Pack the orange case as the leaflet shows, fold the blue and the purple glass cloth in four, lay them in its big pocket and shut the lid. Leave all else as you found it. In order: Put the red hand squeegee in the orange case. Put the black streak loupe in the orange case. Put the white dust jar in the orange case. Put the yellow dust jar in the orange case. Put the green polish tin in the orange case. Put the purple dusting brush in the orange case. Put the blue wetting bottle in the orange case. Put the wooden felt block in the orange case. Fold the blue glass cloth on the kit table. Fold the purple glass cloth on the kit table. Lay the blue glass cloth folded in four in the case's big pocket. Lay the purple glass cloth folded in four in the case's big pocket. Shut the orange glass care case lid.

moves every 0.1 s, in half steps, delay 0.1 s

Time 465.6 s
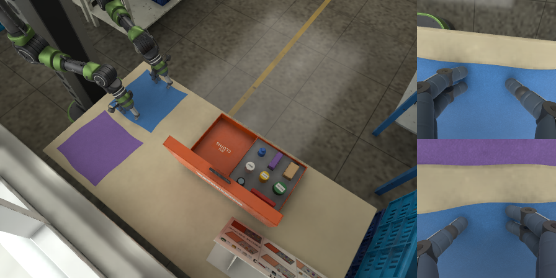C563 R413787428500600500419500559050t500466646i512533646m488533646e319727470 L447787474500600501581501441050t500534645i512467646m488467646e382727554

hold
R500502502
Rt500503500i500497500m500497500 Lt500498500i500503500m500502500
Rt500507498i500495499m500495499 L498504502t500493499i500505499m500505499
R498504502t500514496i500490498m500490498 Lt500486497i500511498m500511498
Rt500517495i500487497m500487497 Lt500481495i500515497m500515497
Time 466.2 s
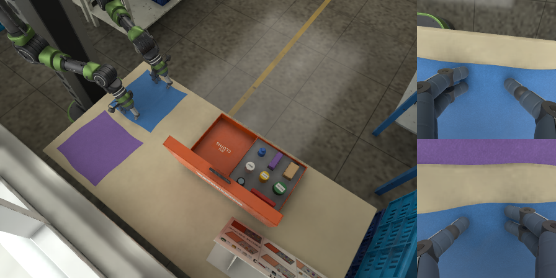C563 R413787428500600500420500559044t500470645i512530646m488530646e319727470 L447787474500600500581501441044t500531645i512469646m488469646e383727554

Rt500510498i500491499m500491499 Lt500487497i500511498m500511498
Rt500504500 Lt500495499i500506499m500506499
Rt500489504i500507503m500507503 Lt500503502i500499501m500500501
Ri500509503m500509503 Lt500509503i500494502m500494502
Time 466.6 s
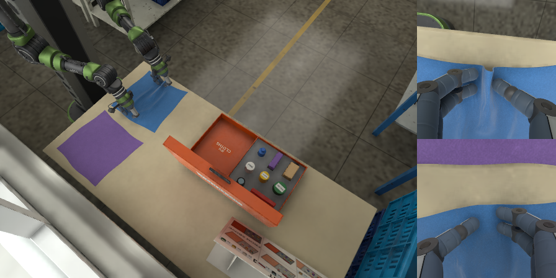C563 R413788428500600500420500559022t500482642i512521644m488521645e319727470 L447788474500600501581501441018t500516641i512481644m488481644e382727554

Ri500511503m500510503 Lt500512504i500491503m500491503
Rt500495501i500509502m500509501 Lm500491502
Rt500496501i500508502m500507501 Lt500508502i500492502m500492502
Rt500498501m500506501 Lt500506501m500494501
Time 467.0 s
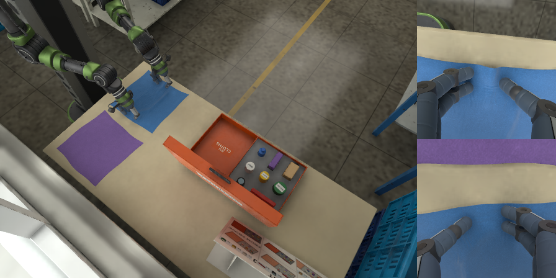C563 R413787428500600500419500559040t500471645i512528646m488529647e319727470 L447787474500600500581500441035t500526645i512475646m488474646e382727554

R500500500t500499500 L500500500t500505501i500495501m500495501
Rt500501499m500502500 Li500495501
Lt500504501
Rt500501500m500499500 Lt500504501
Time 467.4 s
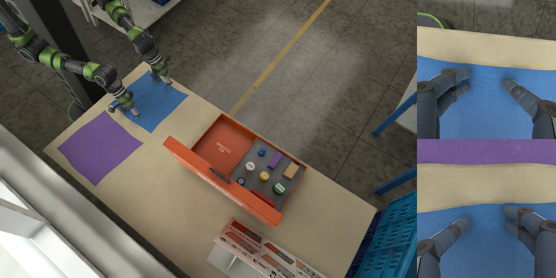C563 R414787428500600500419500559043t500471645i512530647m488532647e319727470 L447787474500600500581500441040t500529646i512472647m488471647e383727554

Ri500502500m500497499 L498500502
Rt500499500i500503500 Lt500505500i500497501m500497500
R498498502t500499500i500502500m500498500 L498498502m500498500
R498494502t500498500i500503500 L498494502t500505500m500498500
R500492500500500500500t500497500i500504500m500502500 L504494498i500495500
R502494498502500502500t500498500i500502500m500501500 L510494492500500502500t500501500
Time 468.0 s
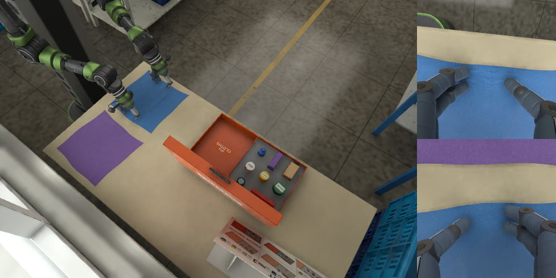C563 R413787428500600500420500559043t500470645i512532647m488529647e319727470 L447787474500600500581500441048t500533646i512469647m488468647e382727554

R504496496t500496500m500504500 L514496490502500502500i500498499m500499500
R504502496502500502500m500503500 L510500492i500501500
R502504498t500498500i500499500 L504504496i500502500
R500506500 L500506500i500501500
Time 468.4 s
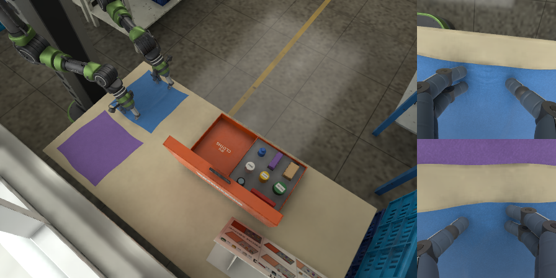C563 R414786427499600501419499559049t500467645i512534647m488532647e320727470 L449786472499600501581502441051t500534646i512466647m488468647e384727552

hold
R498504502 L498504502
hold
hold
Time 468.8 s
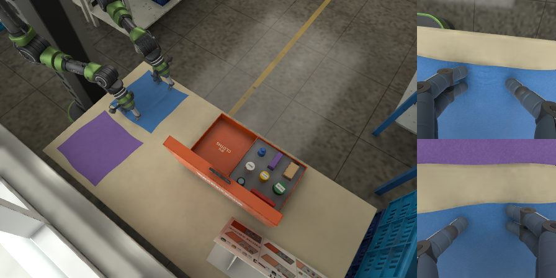C563 R414787427499600501419498559050t500466645i512533647m488533647e321727470 L449787472499600501581502441050t500534646i512467647m488467647e384727552

Ri500499499m500499500 Lt500499500i500501500m500502500
Rt500505500i500495500m500495500 Lt500495500i500506500m500506500
hold
Ri500495500m500495500 Lt500495500m500506500
Rt500505500i500495500m500495500 Lt500495500i500506500m500506500
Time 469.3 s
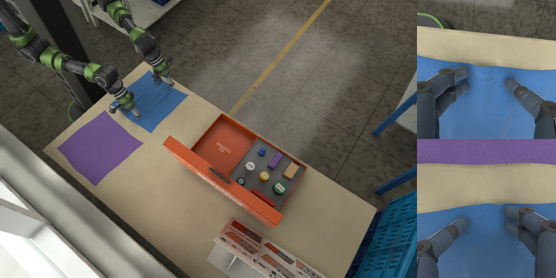C563 R414787427499600501419499559045t500468645i512530647m488530647e321727470 L449787472499600501581501441044t500532646i512470647m488471647e384727551

Ri500495500m500495500 Lt500495500i500506500m500506500
Rt500504500i500495500m500495500 Lt500495500i500506500m500506500
Rt500504500i500495500m500495500 Lt500495500i500506500m500506500
Rt500504500i500495500m500495500 Lt500495500i500506500m500506500
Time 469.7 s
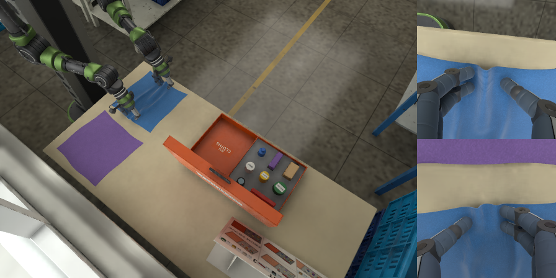C563 R414787427499600501419499559035t500473645i512525647m488525647e321727470 L449787472499600501581501441033t500527646i512476647m488477647e384727551

Rt500504500i500495500m500495500 Lt500495500i500506500m500506500
Rt500504500i500495500m500495500 Lt500495500i500506500m500506500
Rt500504500i500495500m500495500 Lt500495500i500506500m500506500
Rt500504500i500495500m500495500 Lt500495500i500506500m500506500
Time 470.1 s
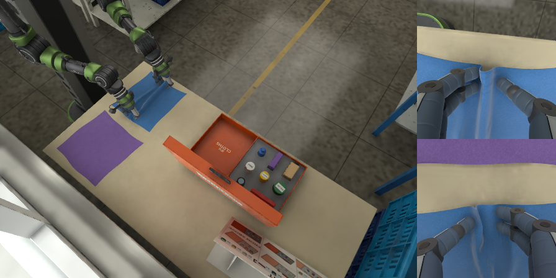C563 R414787427499600501419499559026t500477645i512520646m488520647e321727470 L449787472499600501581501441021t500521645i512483647m488484647e384727551

Rt500504500i500495500m500495500 Lt500495500i500505500m500506500
Rt500504500i500495500m500495500 Lt500496500i500505500m500506500
Ri500496500m500495500 Lt500496500i500505500m500506500
Rt500504501i500496500m500495500 Lt500496500i500505500m500506500
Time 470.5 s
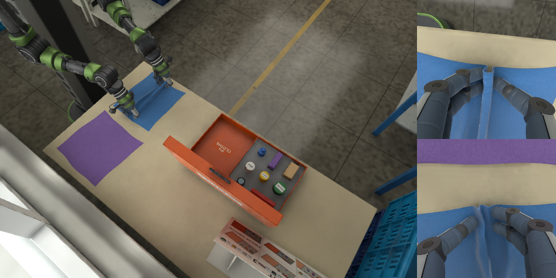C563 R414787427499600501419499559016t500481645i512514646m488514647e321727470 L449787472499600501581502441008t500515645i512489647m488491647e384727551

Ri500496500m500495500 Lt500496500i500505500m500506500
Rt500504500i500496500m500495500 Lt500496500i500505500m500506500
Rt500505500i500496500m500495500 Lt500496500i500505500
Rt500505500i500496500m500495500 Lt500495500i500505500
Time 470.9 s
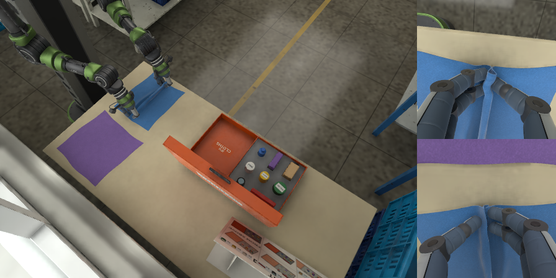C563 R414787427499600501419499559007t500485645i512510646m488509647e321727470 L449787472499600501581502441000t500512645i512494647m488497647e384727551

Ri500496500m500495500 Lt500498499i500502499
Rt500505500i500495500m500494500 Lt500490495i500508496m500510495
Rt500505500i500495500m500494500 Lt500482491i500515493m500516492
Rt500501500i500494500 Lt500477488i500518491m500519490
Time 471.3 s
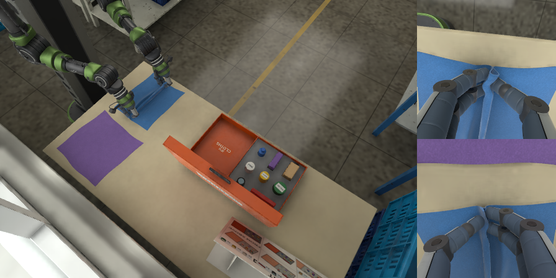C563 R414787427499600501419499559000t500489646i512507647m488504647e321727470 L449787472499600501581502441000t500511646i512496647m488498647e384727551

Rt500503499i500497499m500497499
Rt500512495i500490496m500490496
Rt500520490i500485492m500485492
Rt500524487i500482490m500481490
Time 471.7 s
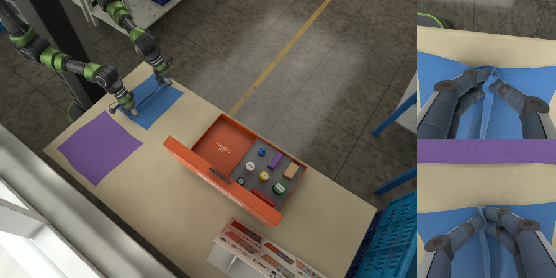C563 R414787427499600501419499559000t500489646i512505648m488503648e321727470 L449787472499600501581502441000t500510645i512497647m488499647e384727551

hold
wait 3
R494488502 L498488504
R492472504 L494472508
R490456506 L492456510
